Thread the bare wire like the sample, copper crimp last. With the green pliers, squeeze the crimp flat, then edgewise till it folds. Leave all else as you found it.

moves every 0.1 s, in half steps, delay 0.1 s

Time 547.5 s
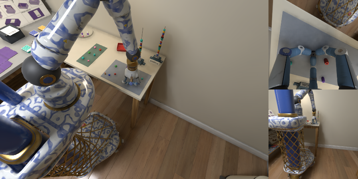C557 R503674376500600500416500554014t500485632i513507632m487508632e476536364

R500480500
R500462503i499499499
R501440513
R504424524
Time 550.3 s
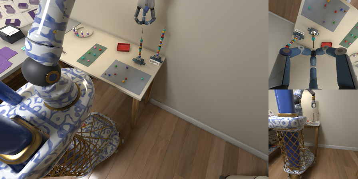C557 R517600425500600500416500554014t500485632i514508633m487508632e458527371

R500524500
R501528501t500501500i498499499m501499500
R500528500
R500520500t500504500i496498500m503498501
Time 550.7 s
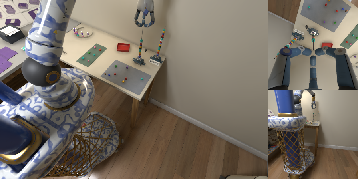C557 R517604425500600500416500554012t500486632i513507632m488507631e458528371

R500510500t500504501m503498501
Rt500504501i497498501m504498501
Rt500504500i496498500m504498500
Rt500505500i496498500m505498500
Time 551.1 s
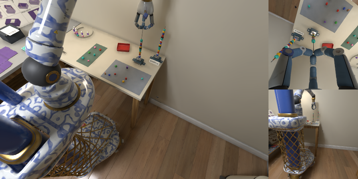C557 R517607425500600500416500554005t500490633i509505632m491505633e458528372

Rt500505500i496498500m505498500
Rt500501499i498499499m502499499
Rt500503498i497498498m504497497
Ri496497498
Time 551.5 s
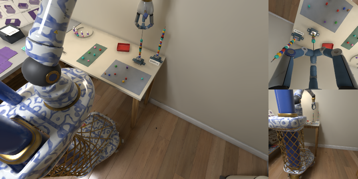C557 R517607425500600500416500554000t500493634i507504633m493504634e458528372

Ri496497498
hold
hold
hold
